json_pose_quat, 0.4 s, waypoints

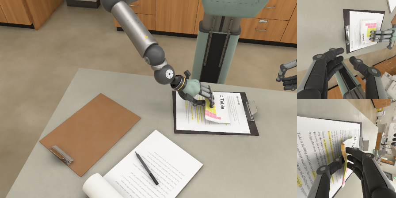R 503 -62 38, -12 79 -61, -8 60 79, 0, tips 0 -9 145, 23 4 146, 0 8 148, -23 4 146. L 465 192 158, -2 -48 -88, -3 -88 48, 15, tips 0 17 145, 23 -15 147, 0 -15 147, -23 -15 147. Camera 1222 -184 781, -68 -12 -73, -17 99 0
{"right": {"position": [0.503, -0.062, 0.038], "rotation": [0.033, 0.064, -0.894, -0.441], "gripper": 0.000, "thumb": [0.000, -0.009, 0.145], "index": [0.023, 0.004, 0.146], "middle": [0.000, 0.008, 0.148], "ring": [-0.023, 0.004, 0.146]}, "left": {"position": [0.465, 0.192, 0.158], "rotation": [0.247, 0.969, -0.016, -0.009], "gripper": 0.015, "thumb": [0.000, 0.017, 0.145], "index": [0.023, -0.015, 0.147], "middle": [0.000, -0.015, 0.147], "ring": [-0.023, -0.015, 0.147]}}

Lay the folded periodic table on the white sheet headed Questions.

{"right": {"position": [0.505, -0.070, 0.042], "gripper": 0.005, "thumb": [0.000, -0.012, 0.145], "index": [0.023, 0.009, 0.147], "middle": [0.000, 0.010, 0.146], "ring": [-0.023, 0.009, 0.147]}, "left": {"gripper": 0.014, "middle": [0.000, -0.016, 0.147]}}
